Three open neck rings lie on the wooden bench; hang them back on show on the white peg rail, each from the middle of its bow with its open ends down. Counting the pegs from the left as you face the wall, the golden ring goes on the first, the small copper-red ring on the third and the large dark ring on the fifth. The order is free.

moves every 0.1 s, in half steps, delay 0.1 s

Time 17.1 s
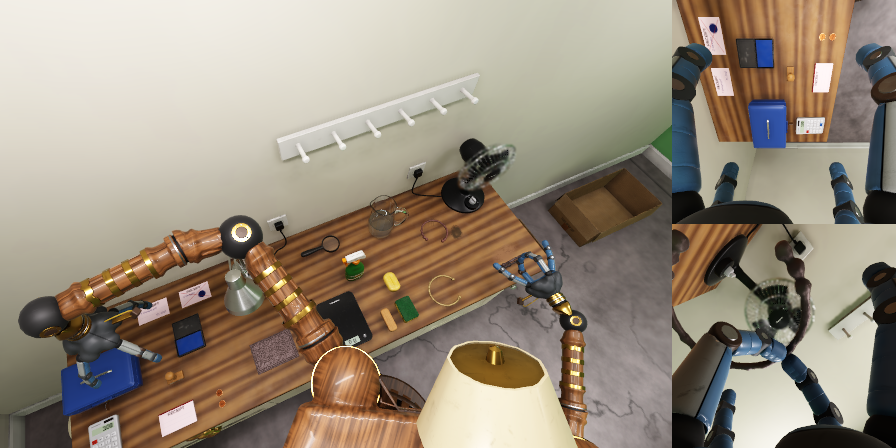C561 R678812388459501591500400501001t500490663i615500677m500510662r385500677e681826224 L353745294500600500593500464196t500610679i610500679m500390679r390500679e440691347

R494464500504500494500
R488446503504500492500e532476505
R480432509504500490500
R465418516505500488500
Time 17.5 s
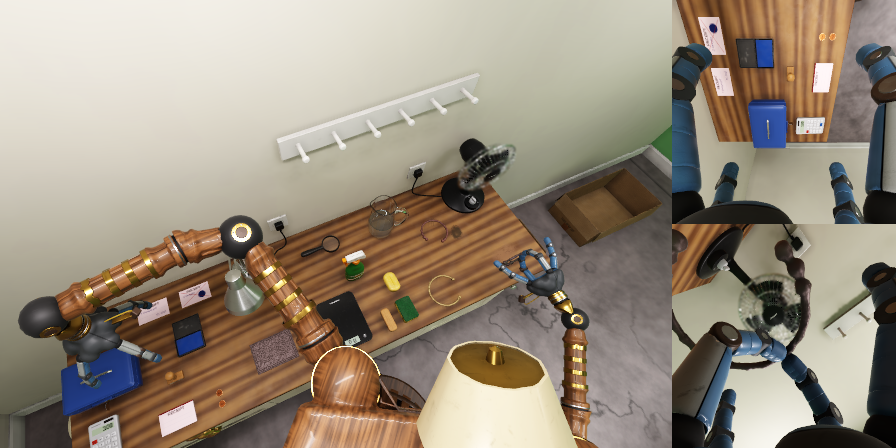C561 R676803389459500591495400498001t500490663i615500677m500510662r385500677e687822225 L353745294500600500593500464196t500610679i610500679m500390679r390500679e440691347

R453410522507500486500e551454526
R447410526509500484500e555448534
R443414528509500484500
R439418529509500486500
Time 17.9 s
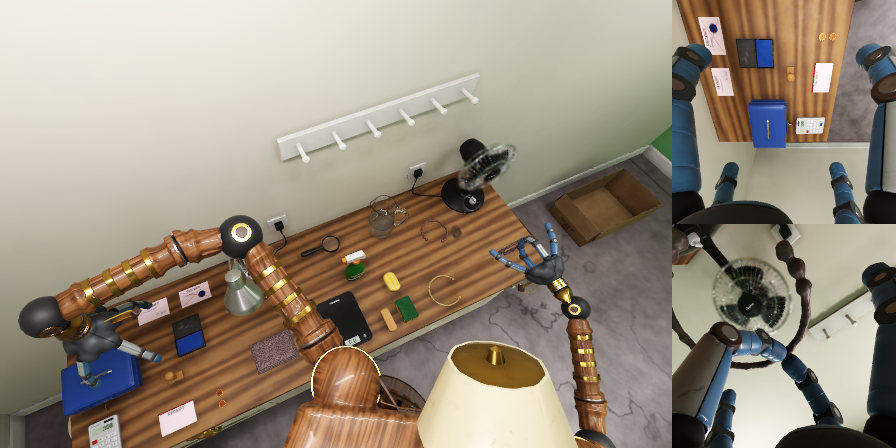C561 R665784395459501591484402494001t500490663i615500677m500510662r385500677e699811232 L353745294500600500593500464196t500610679i610500679m500390679r390500679e440691347

R437418531509502486500 L502498496
R436420533507502484500t500509493
R434424535507500484500
R432426535509500486500
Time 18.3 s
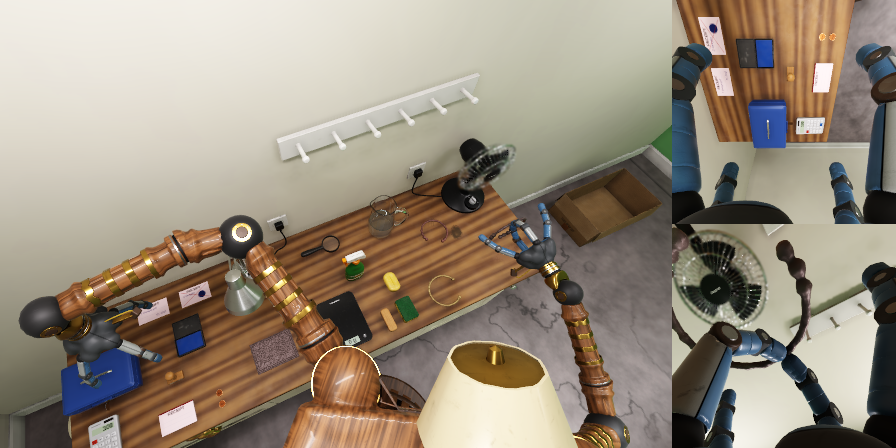C561 R651767404459501591472405489000t500490663i615500677m500510662r385500677e701804247 L353745294500600500593500464196t500610679i610500679m500390679r390500679e440691347

R432426535509500486500
R432428537509502484500
R432430539509502484500
R430430539507502486500
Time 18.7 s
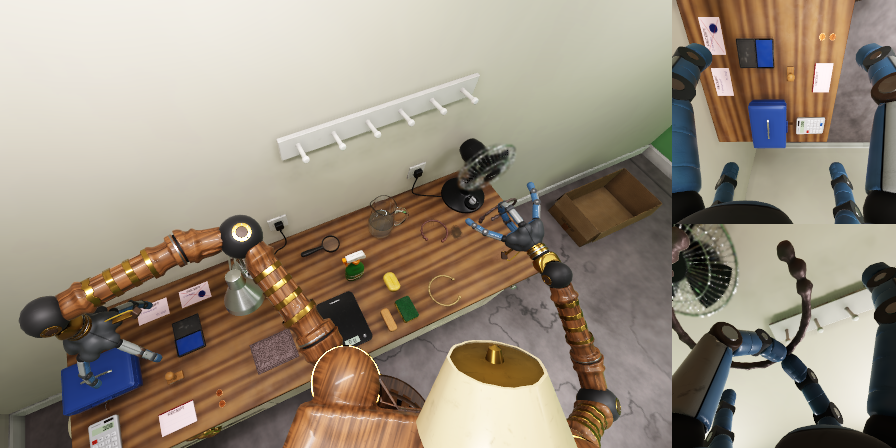C561 R635751413459501591461409483000t500490663i615500677m500510662r385500677e698799266 L353745294500600500593500464196t500610679i610500679m500390679r390500679e440691347

R430432539507502486500
R430434541509500484500
R430434541509500484500e476448583
R430436543509502484500e470444583
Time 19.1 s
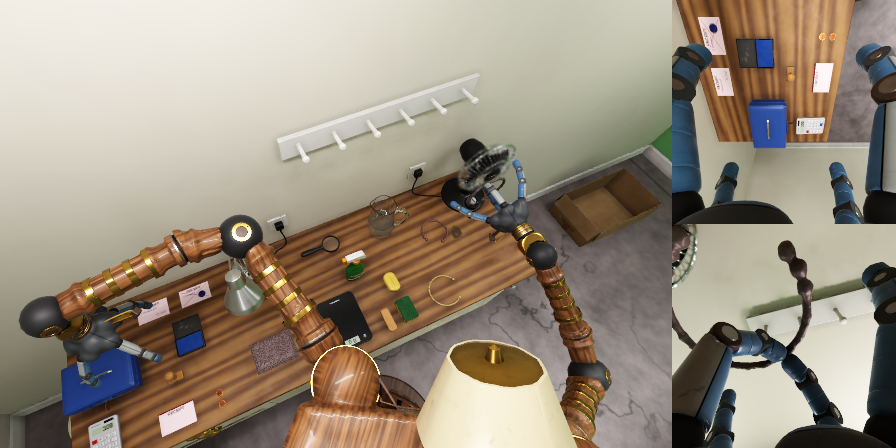C561 R619736423459501591451415479001t500490663i615500677m500510662r385500677e693789285 L353745294500600500593500464196t500610679i610500679m500390679r390500679e440691347

R428436543509502484500
R428438545507502484500
R428440547507500484500
R430442551509500484500
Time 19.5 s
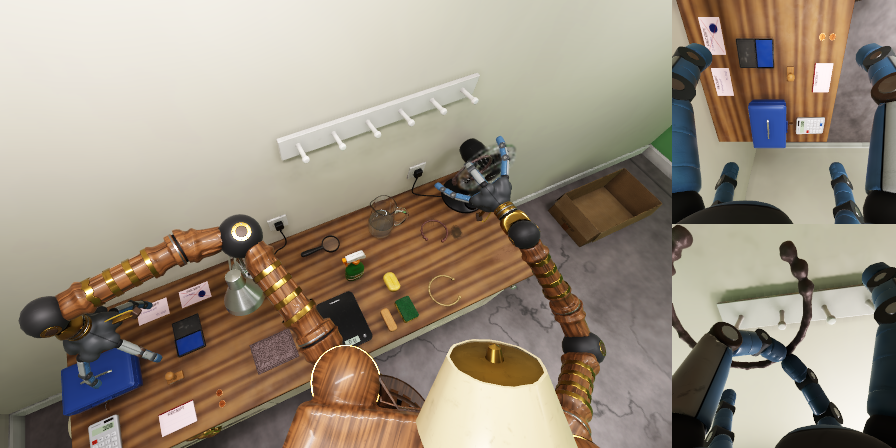C561 R602722433459501591441423475001t500490663i615500677m500510662r385500677e685775302 L353745294500600500593500464196t500610679i610500679m500390679r390500679e440691347

R432446551509502484500
R438454547507502486500
R448460544504502490500
R460472540502500494500e460452540
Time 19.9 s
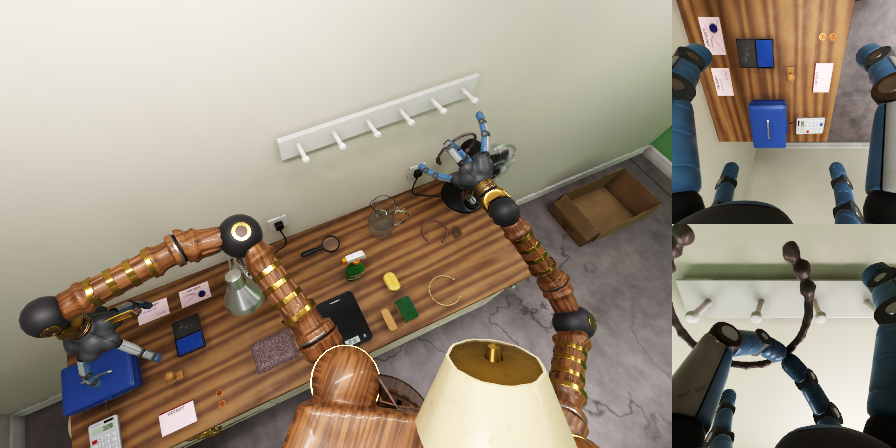C561 R586711445460500591434431471001t500490663i615500677m500510663r385500677e674762315 L353745294500600500593500464196t500610679i610500679m500390679r390500679e440691347

R470480535502500496500e467462531
R483486527
R489492520
R496498508
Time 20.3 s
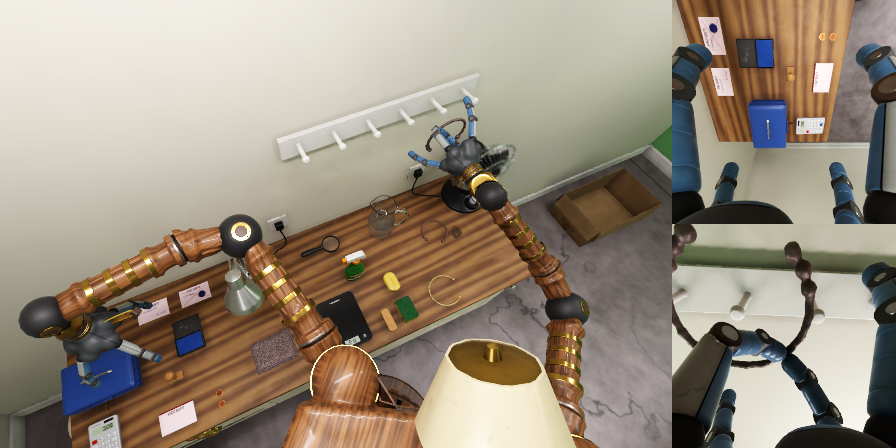C561 R579707453459500591432433470001t500490663i615500677m500510663r385500677e669756320 L353745294500600500593500464196t500610679i610500679m500390679r390500679e440691347

hold
R504498496
hold
hold
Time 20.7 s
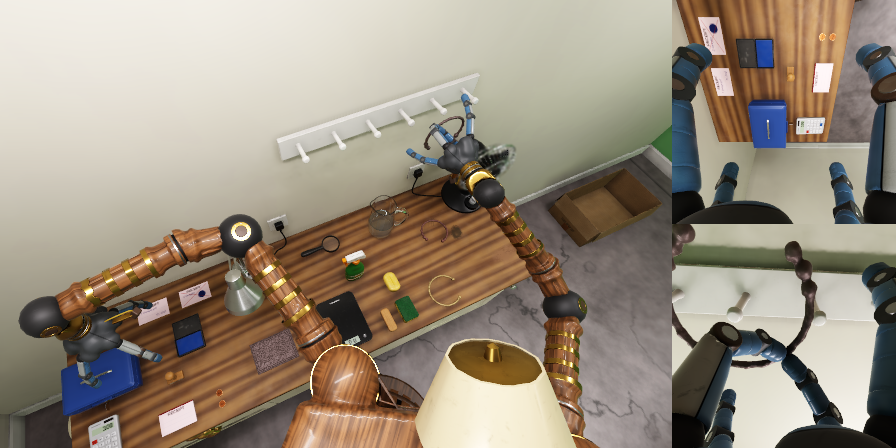C561 R579707454460500592432433470001t500490663i615500677m500510663r385500677e668756320 L353745294500600500593500464196t500610679i610500679m500390679r390500679e440691347

hold
hold
Rt500509492m501492494
hold
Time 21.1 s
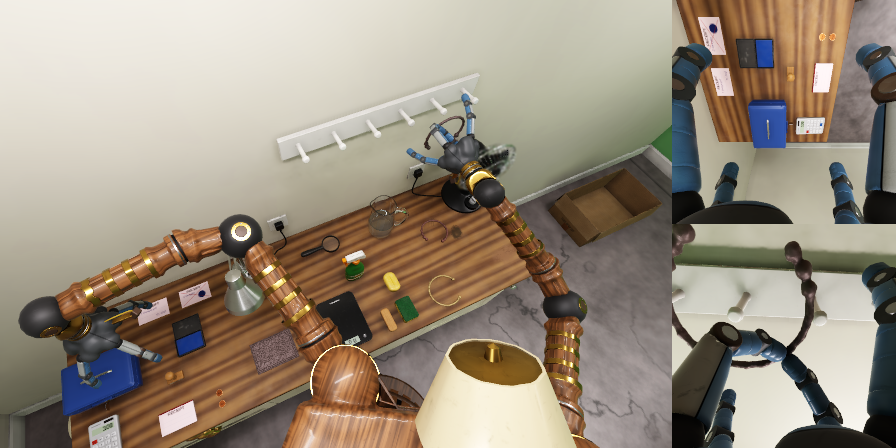C561 R579707454460500592432433470001t500490663i615500677m500510663r385500677e668756320 L353745294500600500593500464196t500610679i610500679m500390679r390500679e440691347

R504496494
hold
hold
R502498510502500498500
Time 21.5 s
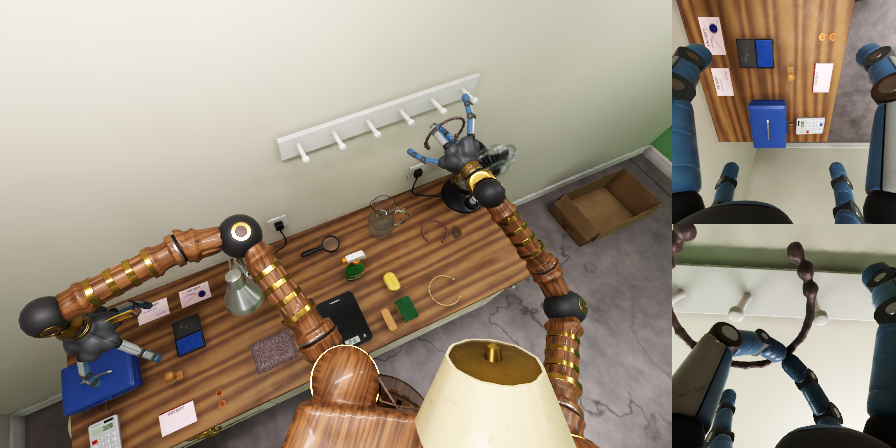C561 R579707454460500592432433470001t500490663i615500677m500511663r385500677e668756320 L353745294500600500593500464196t500610679i610500679m500390679r390500679e440691347

R501498526
R498498536
R498498540
R494500538
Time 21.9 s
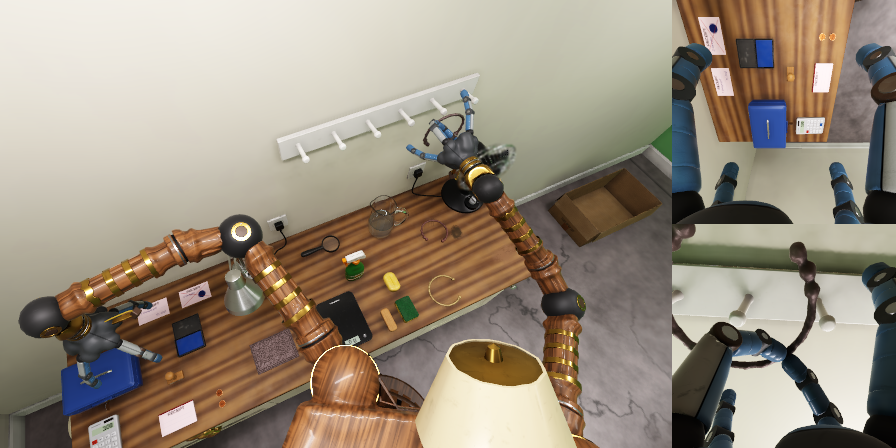C561 R579707461460500591432433470001t500490663i615500677m500511663r385500677e664753323 L353745294500600500593500464196t500610679i610500679m500390679r390500679e440691347

R486500535
R481500533
R475500531
R475502529
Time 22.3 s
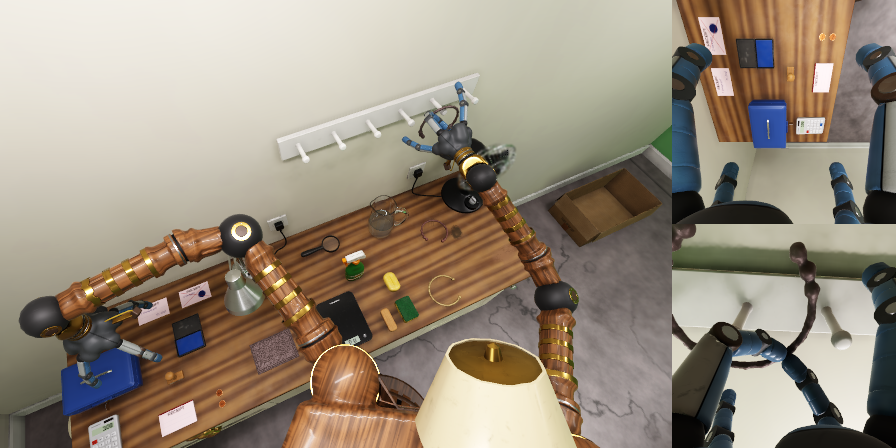C561 R575708470459500591432433470001t500490663i615500677m500511663r385500677e657749326 L353745294500600500593500464196t500610679i610500679m500390679r390500679e440691347

R479504525
R481502521
R485502517
R497508512
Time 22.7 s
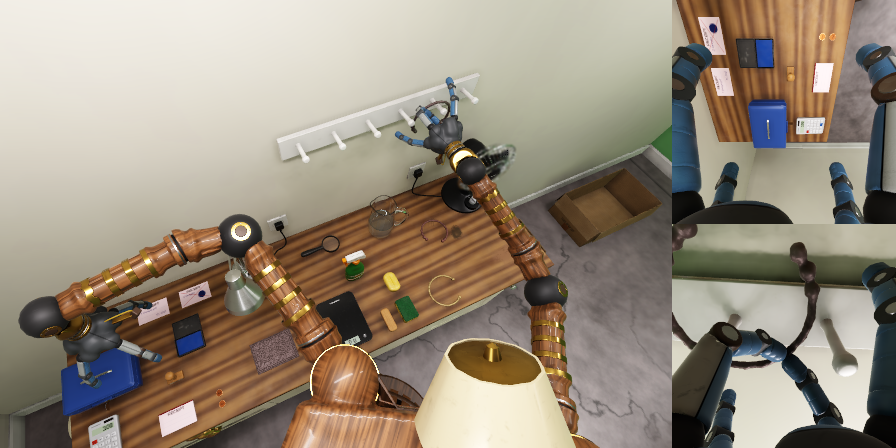C561 R570709477459500591432433470001t500490663i615500677m500511663r385500677e650746329 L353745294500600500593500464196t500610679i610500679m500390679r390500679e440691347

R514516507
R520518505
R518516503
R512518503m502491493
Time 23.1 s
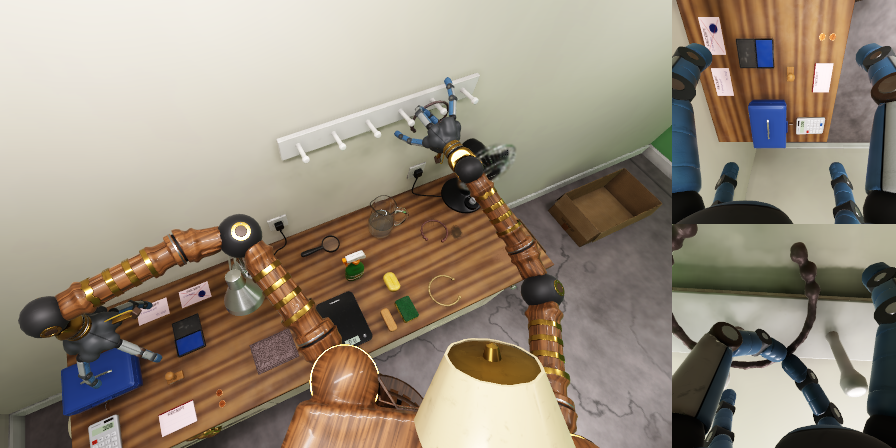C561 R572713480460500591432433470001t500490663i615500677m500511663r385500677e650748329 L353745294500600500593500464196t500610679i610500679m500390679r390500679e440691347

R508520500
R504512496
hold
hold
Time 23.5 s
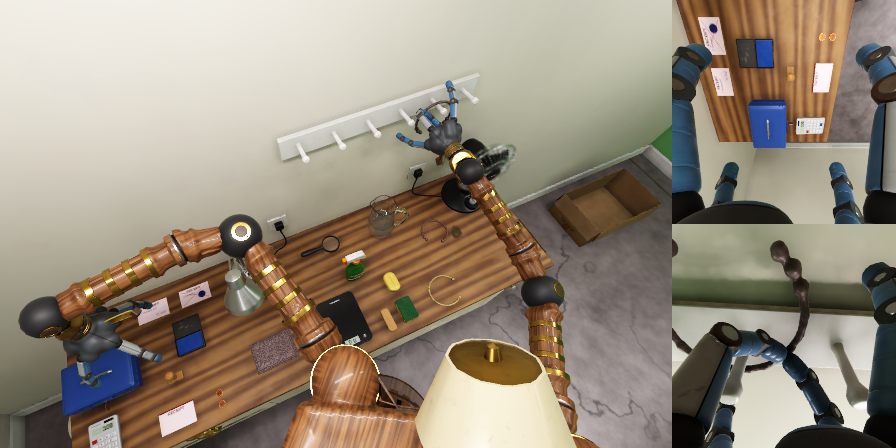C561 R574717480460500591432434470001t500491663i615500677m501511663r385500677e651749329 L353745294500600500593500464196t500610679i610500679m500390679r390500679e440691347

hold
Rt500504496m500495497
R500500496t500501500m500499500
Rt500499500m500501500
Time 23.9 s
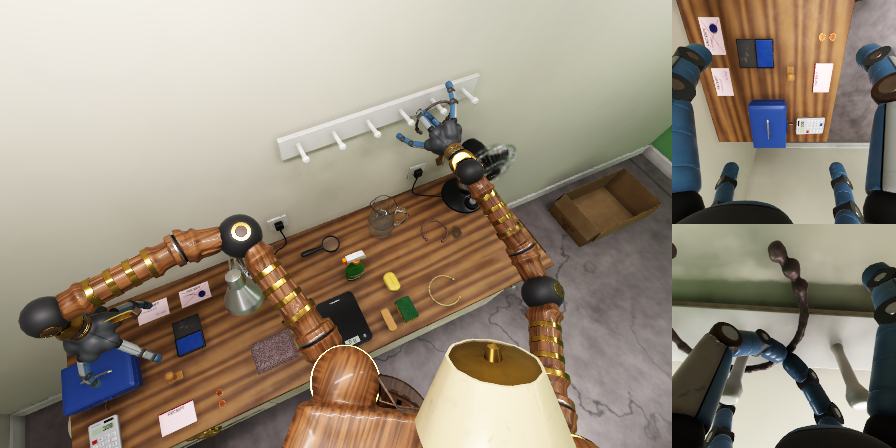C561 R574717481460500592432434470001t500490663i615500677m501511663r385500677e651749329 L353745294500600500593500464196t500610679i610500679m500390679r390500679e440691347

Rt500498500m500502500
Rt500497499m500503499
Rt500497500m500503500
Rt500491500i513500494m500508500r487500494
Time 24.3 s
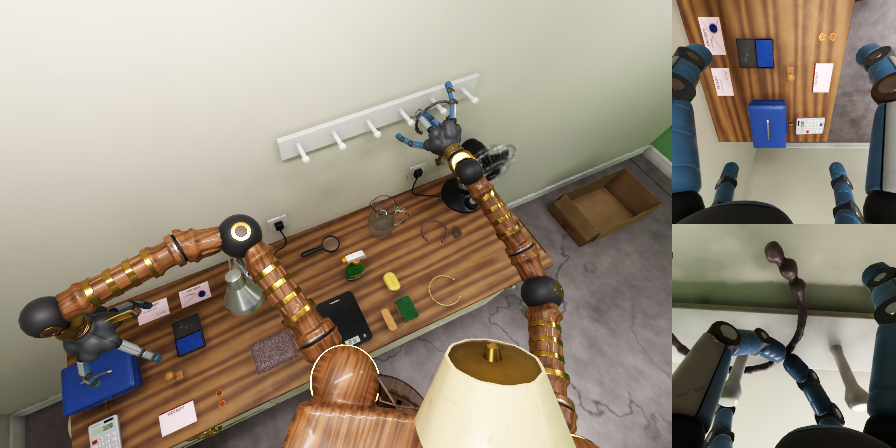C561 R573717481460500592432433470006t500488663i615500677m501513662r385500677e650749329 L353745294500600500593500464196t500610679i610500679m500390679r390500679e440691347

Ri517500491m499507500r483500491
Ri520500488r480500488
Ri516500489r484500489
R504498490i514500490r486500490
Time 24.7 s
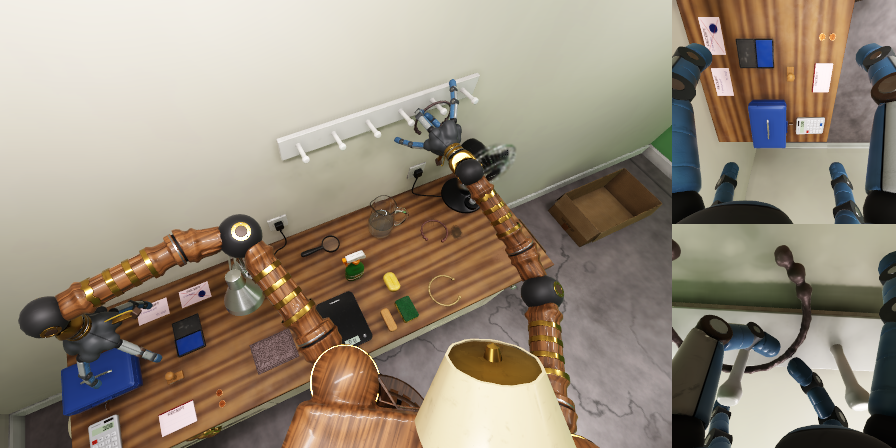C561 R573717481460500592432433470021t500480663i633500667m500520662r367500667e651749329 L353745294500600500593500464196t500610679i610500679m500390679r390500679e440691347

R509498482i510500492r490500492
R513498469
R518496453e533518485
R525496439t500497500i504500496m500503500r496500496
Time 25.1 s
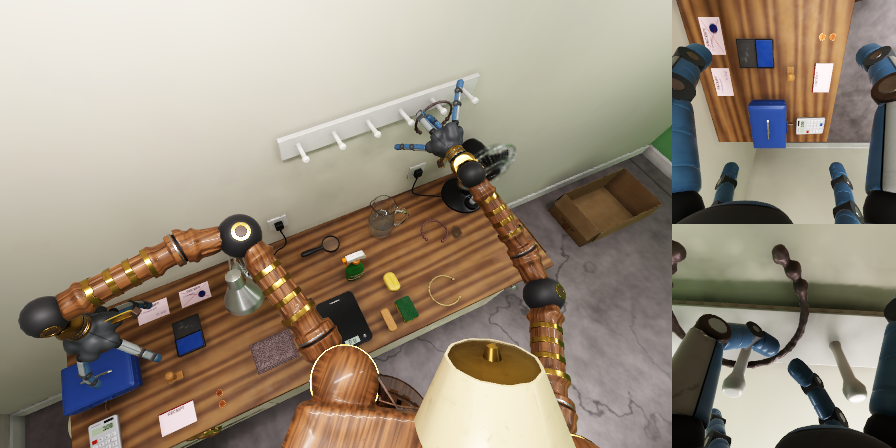C561 R575717476460500592432433470022t500480663i643500661m500520662r357500661e656753326 L353745294500600500593500464196t500610679i610500679m500390679r390500679e440691347

R531498429i505500496r495500496
R533498425
R533498423
R529498429i501500499r499500499
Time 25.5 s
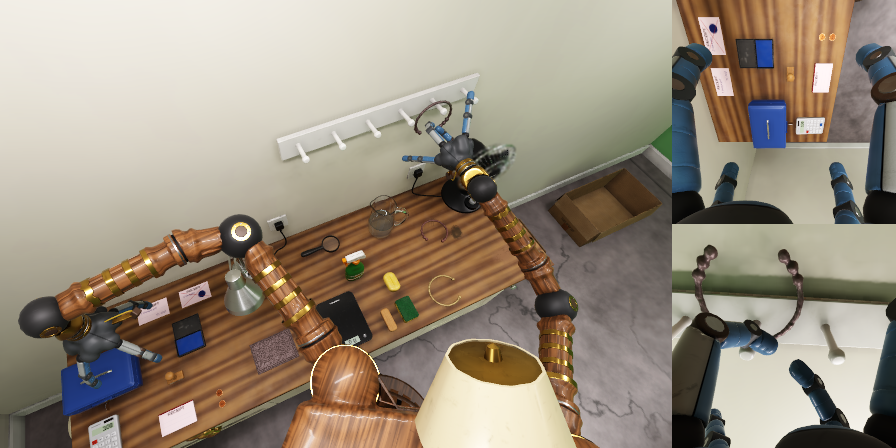C561 R582717461460500592432433470027t500477663i646500658m500523662r354500658e668762318 L353745294500600500593500464196t500610679i610500679m500390679r390500679e440691346

R523498443
R514498461
R507498482
hold
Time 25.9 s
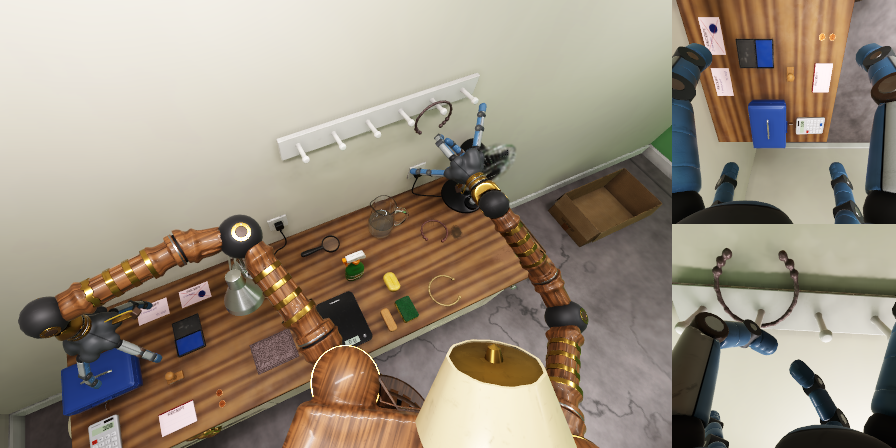C561 R587717451460500592432433470027t500477663i646500657m500523662r354500657e673766314 L353745294500600500593500464196t500610679i610500679m500390679r390500679e440691347

R500498498498500500500
hold
R502496494
R509502482496500502500
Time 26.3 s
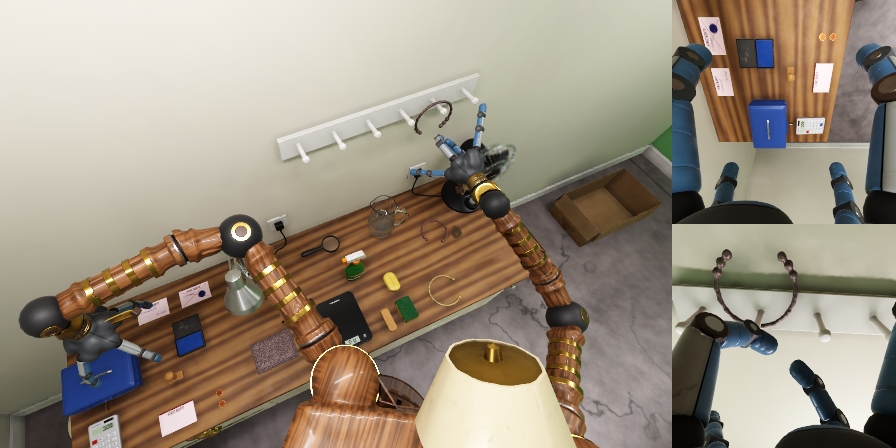C561 R586717451460501592432433471027t500477663i646500657m500523662r354500657e673765314 L353745294500600500593500464196t500610679i610500679m500390679r390500679e440691347

R520510461486500503500
R531528441474502507500e539494476
R535550425464502508500
R537568422458504508500
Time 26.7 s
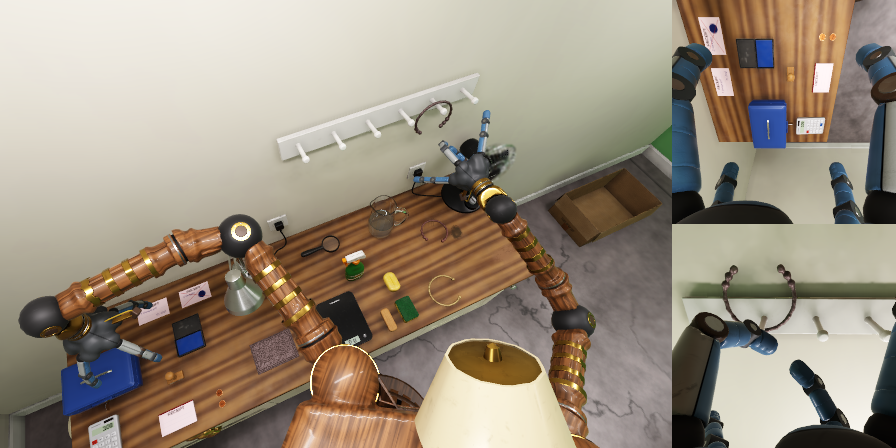C561 R591723442461512591434427482027t500477663i646500657m500523662r354500657e681766309 L353745294500600500593500464196t500610679i610500679m500390679r390500679e440691347

R535578425456504508500
R531584431456506508500
R531588435454510508500e523504479
R531590435454510506500e519502483
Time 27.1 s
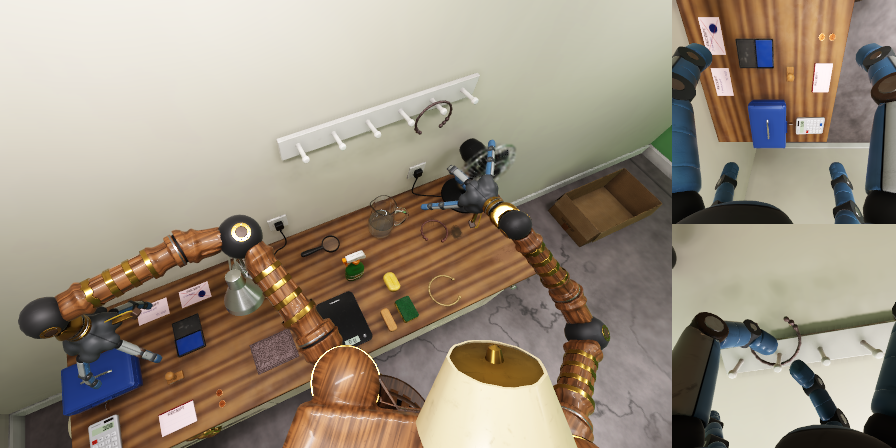C561 R599741426463538585439421509027t500477663i646500657m500523662r354500657e688769302 L353745294500600500593500464196t500610679i610500679m500390679r390500679e440691347

R531590437454512506500e515500487
R531590439454514506500
R529592439456516504500
R529594441456518502500
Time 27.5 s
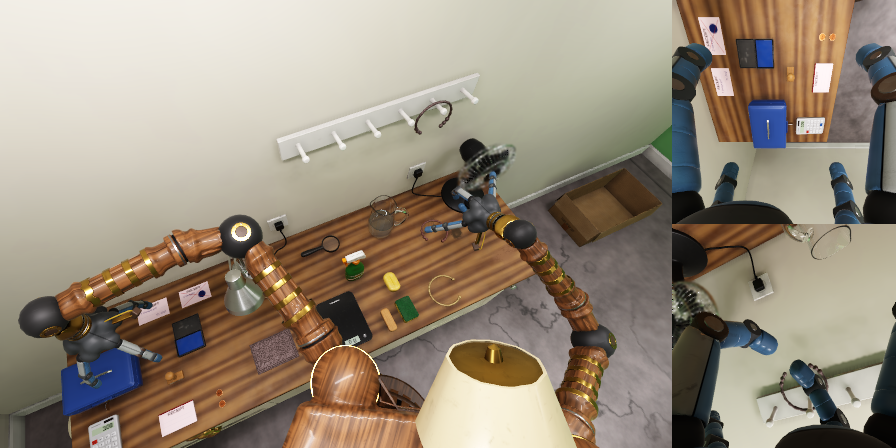C561 R606762412469562572446426541027t500477663i646500657m500523662r354500657e691773298 L353745294500600500593500464196t500610679i610500679m500390679r390500679e440691347

R529594443456518500500e498506498
R526596445456520500500e498504500
R526598447456522498500e494510502
R526598447456522496500e490514504
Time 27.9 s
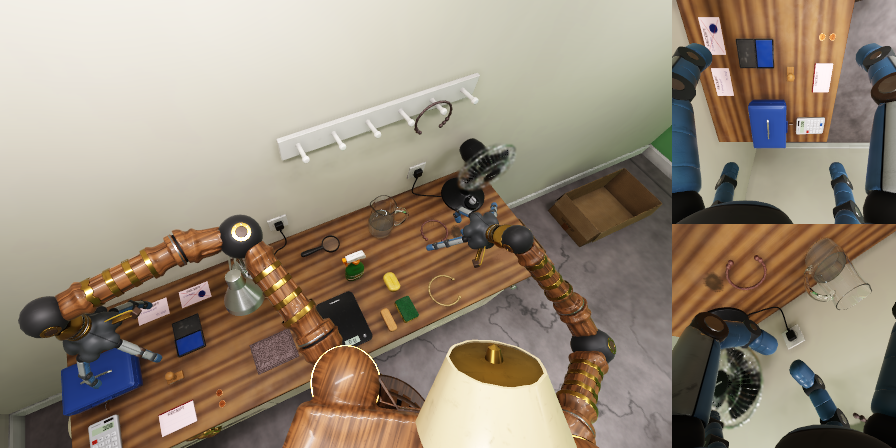C561 R612784400477582553456443569027t500477663i646500657m500523662r354500657e691776295 L353745294500600500593500464196t500610679i610500679m500390679r390500679e440691347

R526598449458524496500e486516503
R526600451460526494500e484518503
R524602451460526492500e482520505
R522602453460526490500e491498512
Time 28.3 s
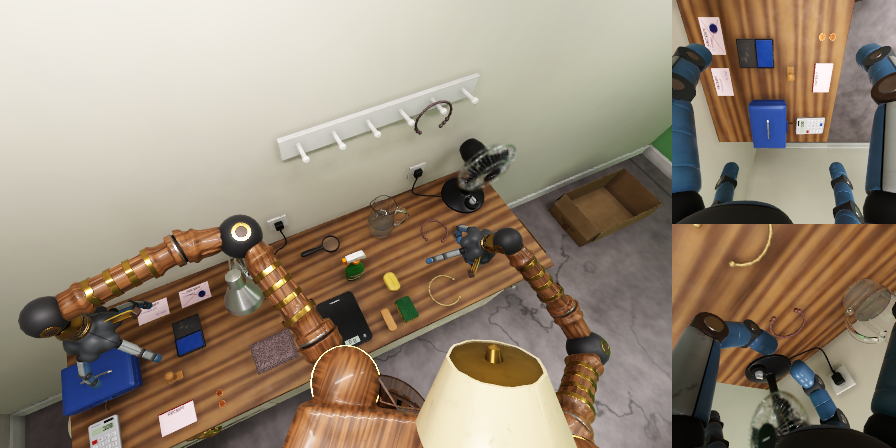C561 R618807388487595529469469590027t500477663i646500657m500523662r354500657e689781294 L353745294500600500593500464196t500610679i610500679m500390679r390500679e440691347

R522602457460526488500e497480516
R522596463466524489500e499474516
R517584471476518491500e495488512
R513566477486510493500e492508504
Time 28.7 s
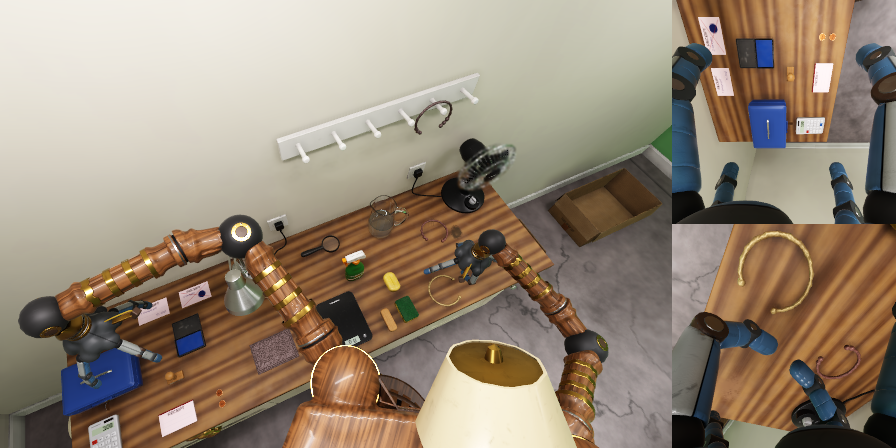C561 R623830379498600504486496599027t500477663i646500657m500523662r354500657e689778296 L353745294500600500593500464196t500610679i610500679m500390679r390500679e440691347

R509548484494504498500e492518496
R506530490e496512496
R502512494
hold
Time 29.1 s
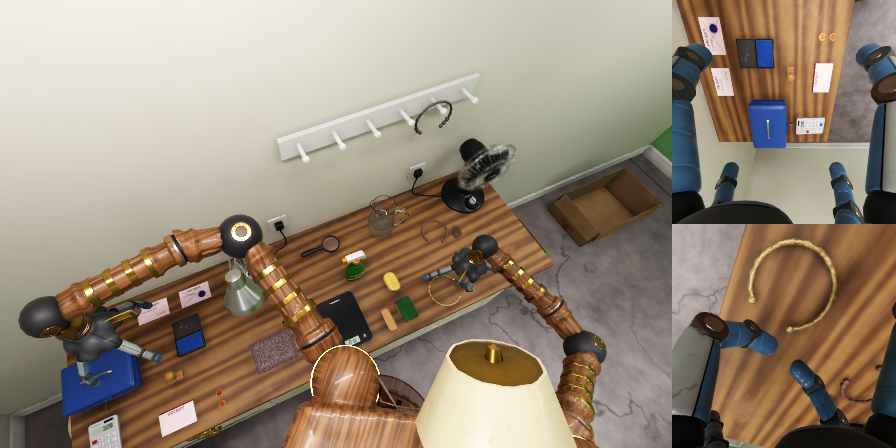C561 R625839376500600500489500599027t500477663i646500657m500523662r354500657e689781295 L353745294500600500593500464196t500610679i610500679m500390679r390500679e440691347

R500498498
hold
hold
R486522507
R471546519
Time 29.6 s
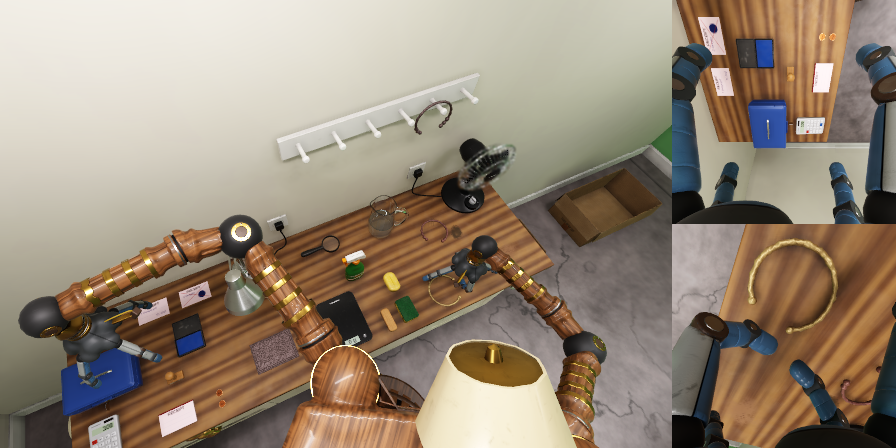C561 R624840377500600500489500599027t500477663i646500657m500523662r354500657e688782296 L353745294500600500593500464196t500610679i610500679m500390679r390500679e440691347

R463554522
R465552522
R463550522
R465546522e459508526
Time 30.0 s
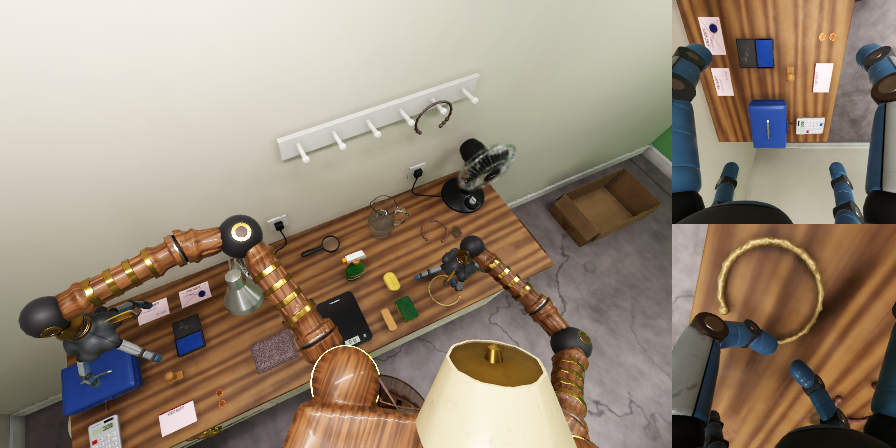C561 R616852382500600499489501599027t500477663i646500657m500523662r354500657e679786301 L353745294500600500593500464196t500610679i610500679m500390679r390500679e440691347

R477544513
R494542502
R500534496
R502524498
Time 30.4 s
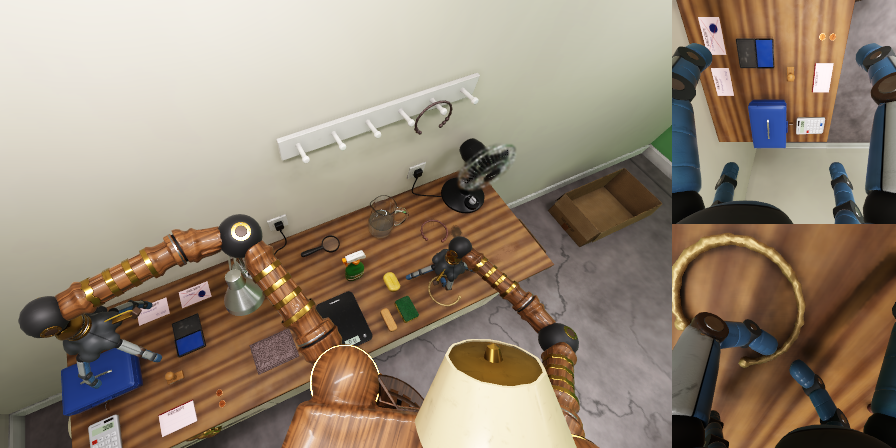C561 R612862385500600499489501599027t500477663i646500657m500523662r354500657e675789302 L353745294500600500593500464196t500610679i610500679m500390679r390500679e440691347

R502514498
Rt500503500m500498500
Rt500504501m500496501
hold
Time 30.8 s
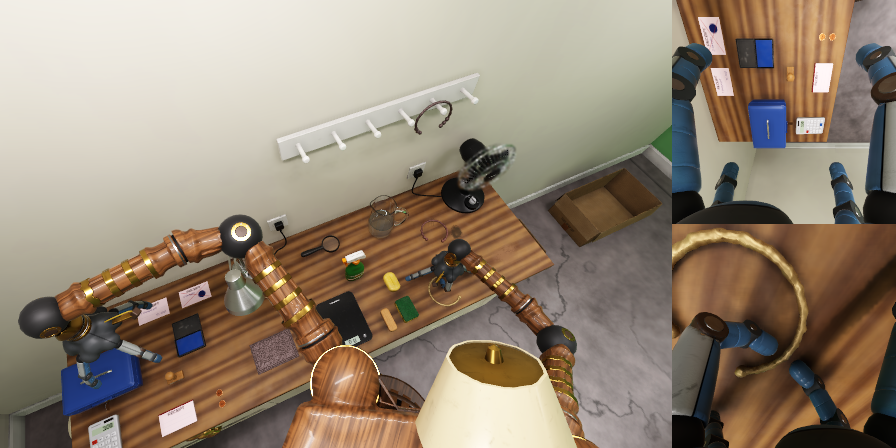C561 R612864385500600500489500599025t500478662i646500657m500522662r354500657e674790301 L353745294500600500593500464196t500610679i610500679m500390679r390500679e440691347

Rt500504501m500496501
Rt500504501m500496501
Rt500504501m500496501
Rt500504501m500496501
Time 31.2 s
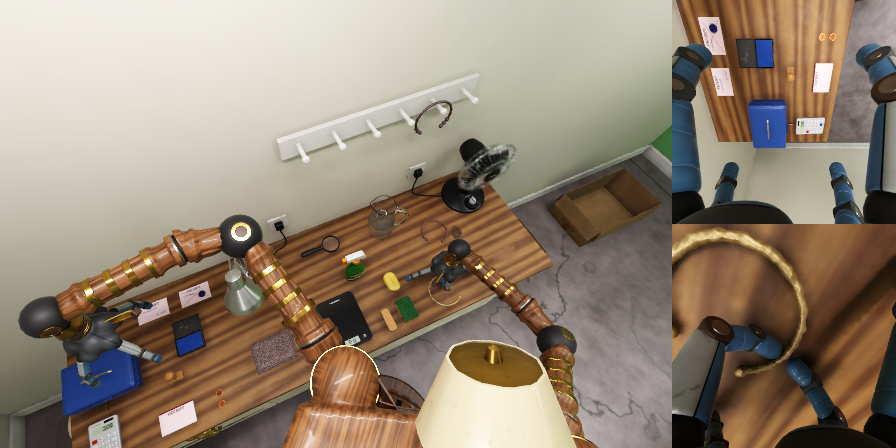C561 R612864385500600500489500599013t500484662i646500657m500517662r354500657e674790301 L353745294500600500593500464196t500610679i610500679m500390679r390500679e440691347

Rt500504501m500496501
Rt500504501m500496501
Rt500499501m500496501
Rt500500499i499500501m500499499r501500501
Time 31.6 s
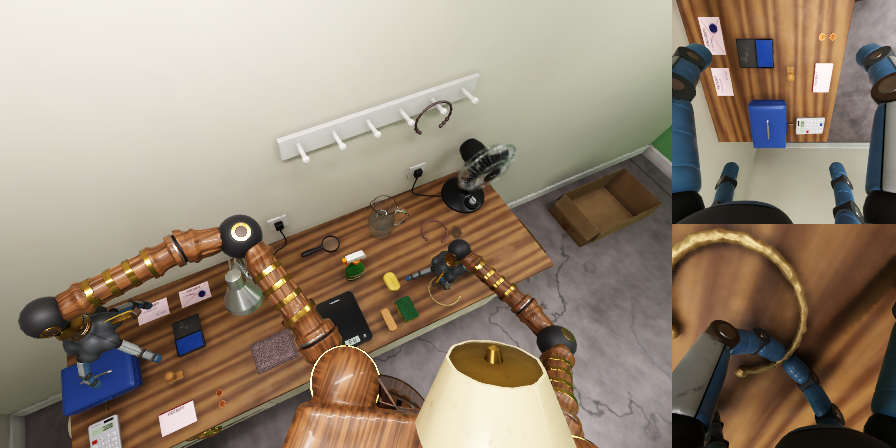C561 R612864385500600500489500599004t500489663i646500657m500512663r354500657e674790301 L353745294500600500593500464196t500610679i610500679m500390679r390500679e440691347

Rt500503497i496500503m500495496r504500503
Rt500507495i493500506m500492493r507500506
Ri492500506m500491493r508500506
R500500496i492500506r508500506
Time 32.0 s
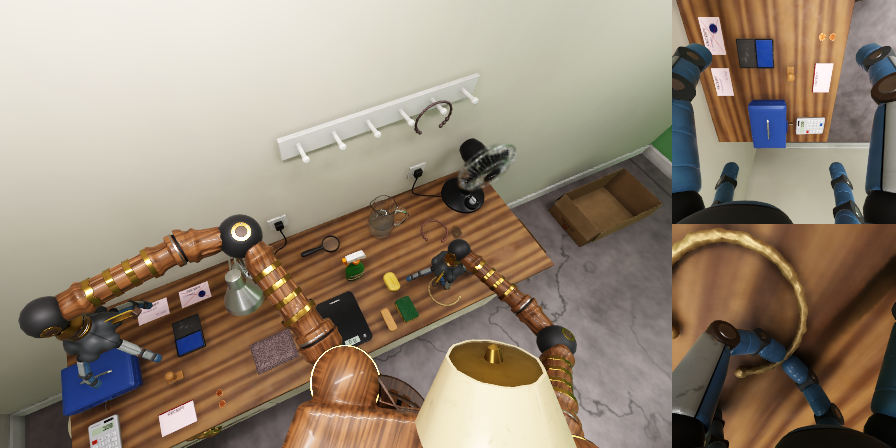C561 R612865385500600500489500599002t500489661i641500661m500511661r359500662e674790301 L353745294500600500593500464196t500610679i610500679m500390679r390500679e440691347

R500492496506500500500i492500506r508500506
R500482496514500503500i492500506m500491494r508500506
R502472496522500503500i492500506r508500505
R502466494528500503500i492500505r508500505e535506468
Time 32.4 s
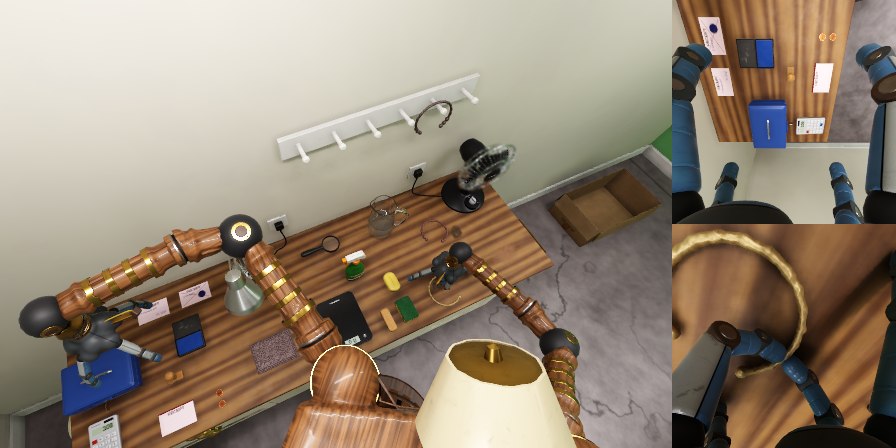C561 R612861385499600510489490599002t500490661i633500668m500511661r368500668e678791297 L353745294500600500593500464196t500610679i610500679m500390679r390500679e440691347

R498458494534500503500t500506496i492500505r508500505
R498454498540500504500i492500505r508500505
R496454498542500504500i491500505r509500505
R494456500544500506500i492500504m500490493r508500504
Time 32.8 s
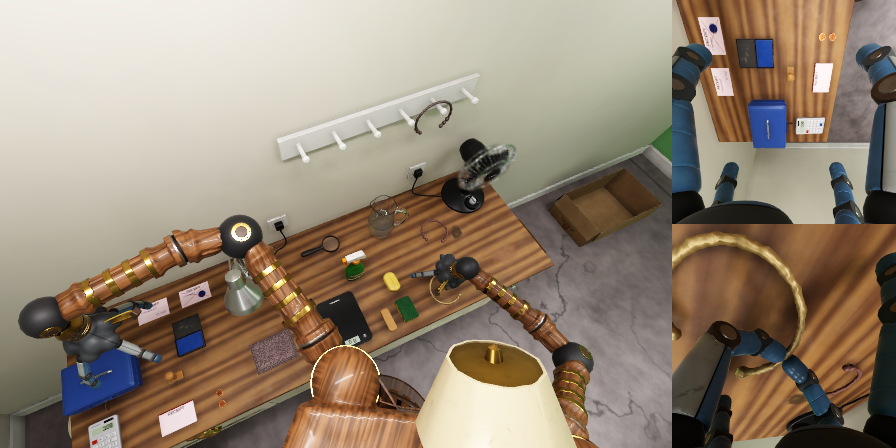C561 R611852386497592538490462592002t500490661i624500674m500511661r377500674e687795286 L353745294500600500593500464196t500610679i610500679m500390679r390500679e440691347

R494460502544500506500e521530443
R494462504542500506500i496500502r505500502e514530447
R492462506544500504500e504538444
R490466508544500504500e497546442
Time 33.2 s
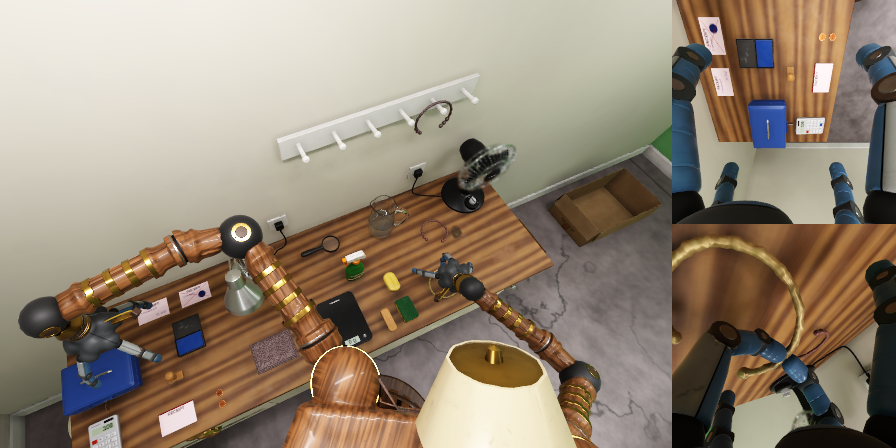C561 R609842389493575566492434575002t500490661i617500677m500511661r384500677e691803273 L353745294500600500593500464196t500610679i610500679m500390679r390500679e440691347

R488470507544500506500e489550441
R488474507544500506500
R488476509544500504500
R487474511544500504500
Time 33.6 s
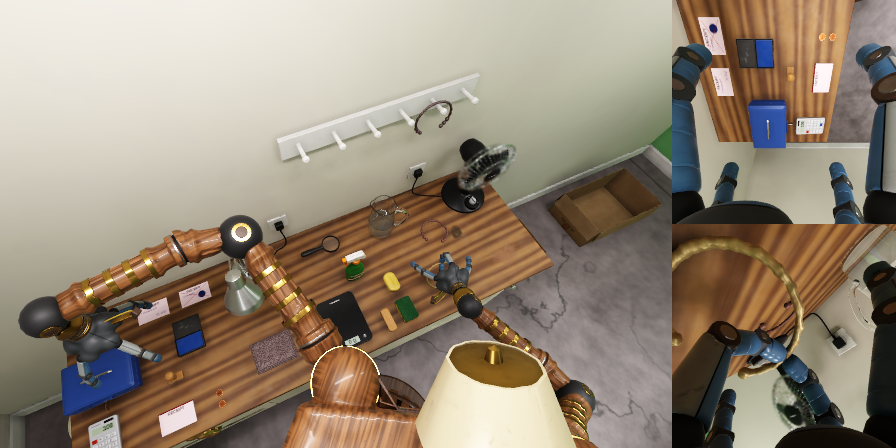C561 R606835392491550586495413550002t500490661i617500677m501511661r385500677e687814259 L353745294500600500593500464196t500610679i610500679m500390679r390500679e440691347

R487466513544500504500
R485456513544500506500
R485444511544500506500e442552455
R487434513542500504500t500508495i499500500m499492495
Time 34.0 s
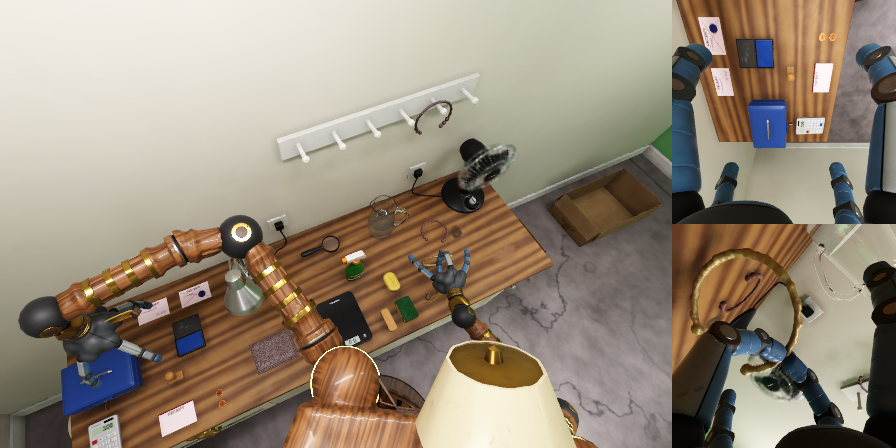C561 R603824396490519598498402519001t500489662i617500677m500510661r385500677e676826248 L353745294500600500593500464196t500610679i610500679m500390679r390500679e440691347

R490440510534500503500
R494452506524500503500
R498474502514500501500
R500492500
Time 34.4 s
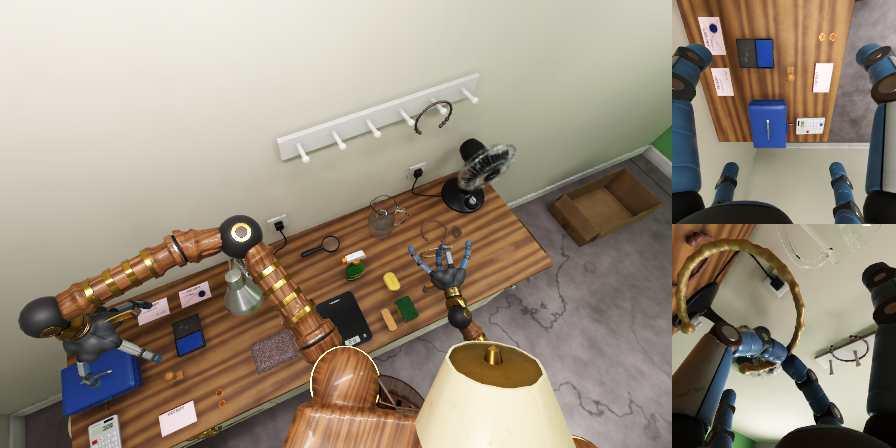C561 R600814398489501599500400501000t500491662i615500677m500510662r385500677e667832244 L353745294500600500593500464196t500610679i610500679m500390679r390500679e440691347

Rm499491493
hold
R502496496502500502500
R498480496500500506500
